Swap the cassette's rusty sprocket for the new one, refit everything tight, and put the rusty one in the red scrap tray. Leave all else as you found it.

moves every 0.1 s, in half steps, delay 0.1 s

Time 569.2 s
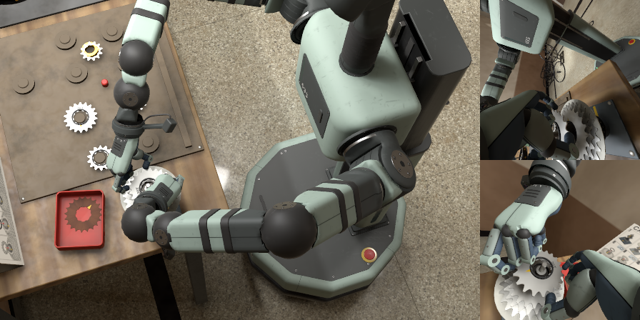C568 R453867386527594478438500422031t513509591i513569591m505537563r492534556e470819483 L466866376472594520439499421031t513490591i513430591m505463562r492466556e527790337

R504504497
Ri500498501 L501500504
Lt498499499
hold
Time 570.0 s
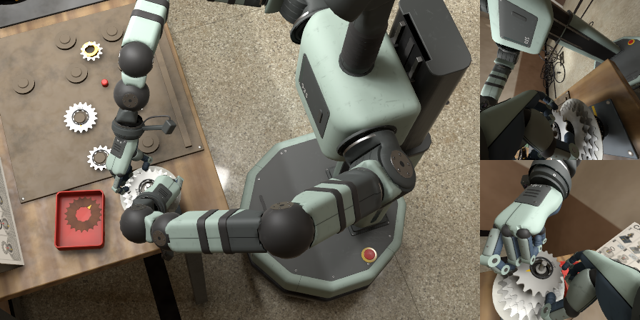C568 R452868386527594478437500422031t513509591i513569592m505537563r492534556e470819483 L466867376472594521438499422031t513490591i513431591m505463562r492466556e526791337

R506500499501500504500t502500499 L501500504497500496500
R506500499503500504500i500499499 L501500504497500496500
R506500497503500504500 L501500504497500496500
R504500497503500504500 L500500502
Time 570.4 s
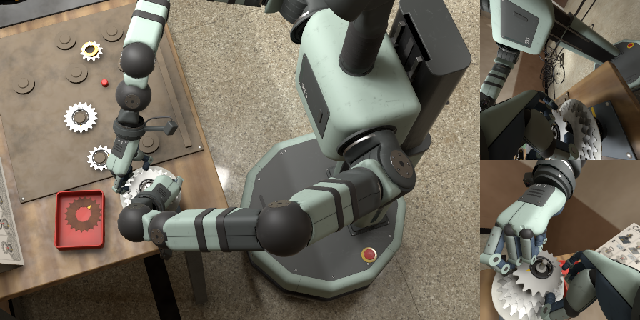C568 R453868387524595480437500422031t513509591i513569591m505537563r492534556e470819482 L466867376475595519438500421031t512490591i513431591m505463562r492466556e525792338

hold
R504498497500500502500 L501500504
Rt501501499
R506498499i500499500 Lt499500499
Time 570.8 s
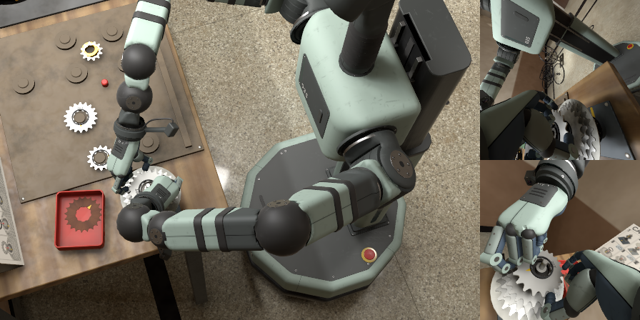C568 R452869387523595481437499422031t513509591i513569591m505537563r492534556e470818482 L466868376475595519438500421031t512490591i513431591m505463562r492466556e525792338

L501498504500502500500
hold
Lt499500500
hold
R504498497t502499499 L501498504500498500500i500501499
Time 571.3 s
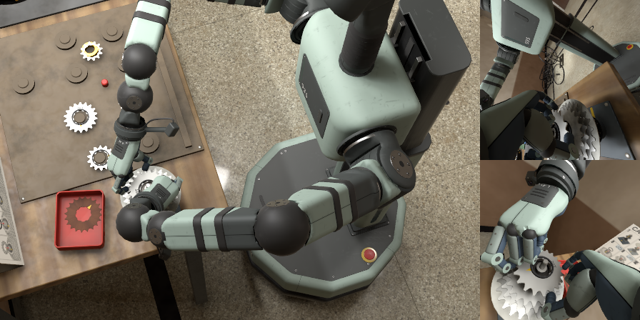C568 R453868387523595480437499422030t513510591i513570591m505537563r492534556e470818482 L466868376476595519438500422031t512491591i513431592m505463562r492466556e524792338

R504498497498498500500i501497500 Lt500499500
hold
R506500499500500500500t501499500 L501500504500502500500
R506500499500502500500 L503500504500504500500i499501500
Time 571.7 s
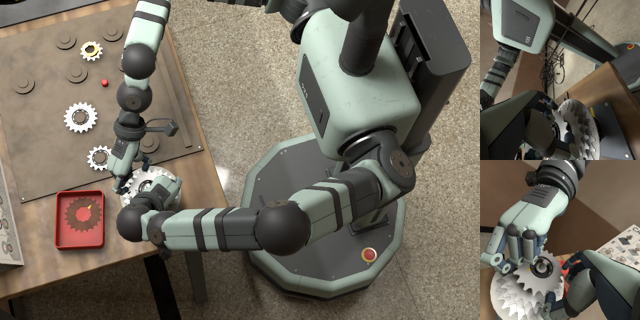C568 R452869386523595480438499422031t513510591i513569592m505537563r492534556e470818482 L466868376476595519438500421031t513490591i513431591m505463562r492466556e524792338

R506500499500502500500
R504500501i500498500 L501498504
hold
R504500499500498500500 L501498504500498500500t498500499
Li499502500
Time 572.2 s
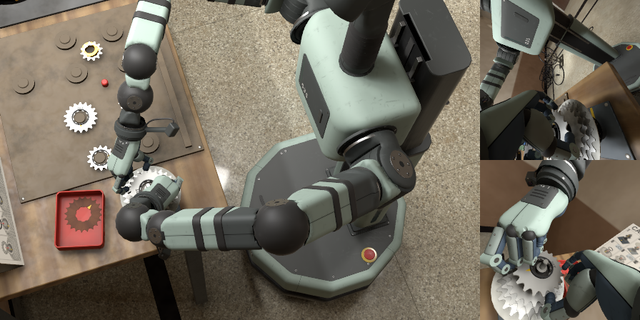C568 R453869387523595480437499422031t513509591i513569592m505537563r492534556e470818482 L466868376476595519437500422031t513490591i513431591m505463562r492466556e524792338

hold
hold
Rt500500499i500498499
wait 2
Li499502500
R502498500 L499496504
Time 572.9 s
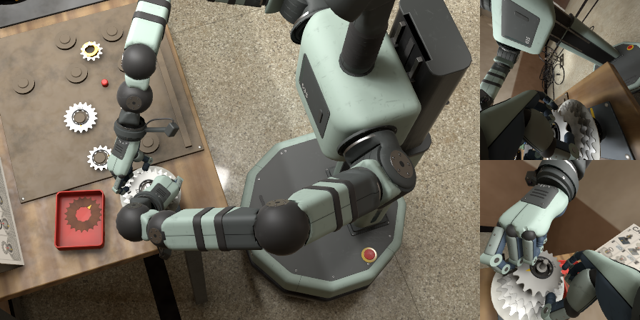C568 R453869387523595480437499422031t513509591i513569591m505537563r492534556e470818482 L466868376476595519438500422031t513490591i513431591m505463562r492466556e524792338

R502500500500498500500 L499496504500498502500
R502500498498496500500i500499500 L499498504
R504500497498498500500 L500500502
R506500499500502500500 L500500502500502500500
